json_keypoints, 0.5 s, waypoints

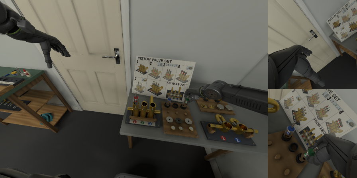R 588 -270 87, 0 0 -100, 95 32 0, 12, tips 13 21 104, 12 56 105, 5 37 55, -8 34 50, -18 33 44. L 446 368 386, 0 0 -100, -100 0 0, 81, tips 13 10 103, 18 -89 104, 3 -90 105, -11 -90 102, -24 -88 86. Base. Camera 135 13 560, 72 11 -68, 15 -99 0
{"right": {"points": [588.3, -269.7, 207.3, 572.7, -274.8, 87.3, 603.4, -264.6, 87.3], "thumb": [13.0, 21.3, 104.2], "index": [12.4, 55.7, 105.1], "middle": [5.2, 36.8, 54.6], "ring": [-8.1, 33.9, 49.6], "little": [-17.6, 33.1, 44.3]}, "left": {"points": [445.8, 368.0, 505.8, 395.3, 367.9, 385.9, 495.9, 368.0, 385.7], "thumb": [12.6, 10.4, 103.3], "index": [17.7, -89.1, 104.2], "middle": [3.4, -89.6, 105.2], "ring": [-10.5, -90.1, 102.1], "little": [-23.6, -87.9, 85.7]}, "base": [0.0, 0.0, 0.000]}

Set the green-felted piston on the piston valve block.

{"right": {"points": [565.5, -216.4, 286.2, 556.4, -220.3, 166.2, 574.7, -212.1, 166.2], "thumb": [14.7, 41.7, 97.5], "index": [15.7, 35.9, 98.3], "middle": [5.3, 37.8, 52.9], "ring": [-8.1, 34.9, 48.0], "little": [-17.5, 33.9, 43.4]}, "left": {"points": [445.6, 368.0, 505.8, 395.2, 367.9, 385.9, 495.8, 368.0, 385.8]}}
